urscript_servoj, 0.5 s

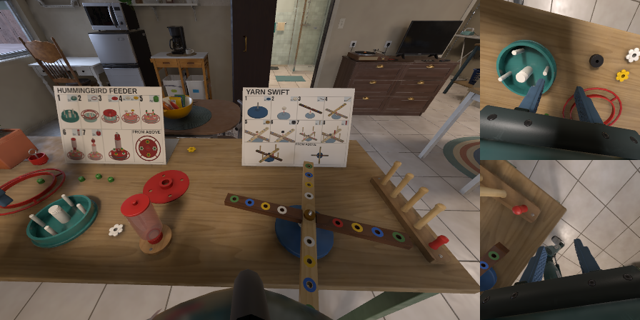R joints 80 114 -82 122 -87 87 -133, 246 -499 991, 1 0 -100, -63 -77 -1, 48. L joints 106 89 -104 77 -90 92 -12, 367 620 994, 0 -1 -100, 0 100 -1, 52. Torso joints 414. Base. Camera 114 3 1352, 77 3 -64, 4 -100 0
servoj([1.4049, 1.9870, -1.4238, 2.1216, -1.5162, 1.5221, -2.3152]) # right
rq_move(143) # right
servoj([1.8473, 1.5480, -1.8131, 1.3364, -1.5645, 1.6026, -0.2165]) # left
rq_move(135) # left
set_torso([0.414])
set_base([0.000, 0.000, 0.0000])

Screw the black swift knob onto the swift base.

servoj([1.4218, 1.9857, -1.4486, 2.1214, -1.5271, 1.5180, -2.3152]) # right
servoj([1.7139, 1.4809, -1.9574, 0.9607, -1.4141, 1.3757, -0.5423]) # left
set_torso([0.417])
